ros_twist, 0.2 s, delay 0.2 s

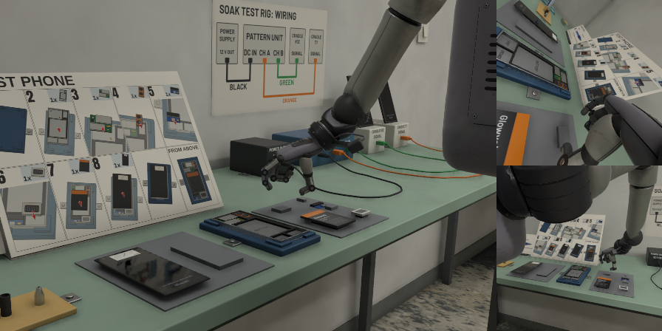R 535 -161 44, 12 11 -99, 60 78 16, 35, tips 13 7 93, 13 72 94, 5 36 62, -8 34 56. Base. Camera -155 598 310, 71 -68 -21, -69 -73 2

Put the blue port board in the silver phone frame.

twist: {linear: {x: -0.004, y: -0.083, z: -0.010}, angular: {x: -0.14, y: 0.08, z: 0.69}}
gripper: {position: 0.035}
thumb: {thumb_x: 0.000, thumb_y: 0.000, thumb_z: 0.000}
index: {index_x: 0.000, index_y: 0.000, index_z: 0.000}
middle: {middle_x: 0.000, middle_y: 0.000, middle_z: 0.000}
ring: {ring_x: 0.000, ring_y: 0.000, ring_z: 0.000}
cmd_vel: {linear: {x: 0.000, y: 0.000}, angular: {z: 0.00}}
